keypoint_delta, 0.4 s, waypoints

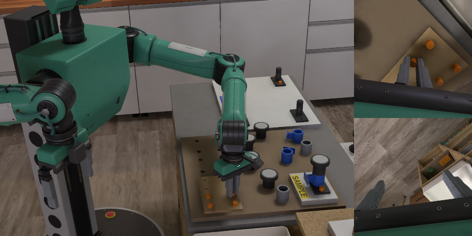R -261 612 829, 0 100 0, 46 0 89, 110. L 123 903 1160, -1 100 0, -83 -1 -56, 13. Base. Camera 942, -3 48 88, 100 5 0

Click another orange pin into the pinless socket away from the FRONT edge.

R500500500500500500500500500 L514437523511500507490500493 B500500500
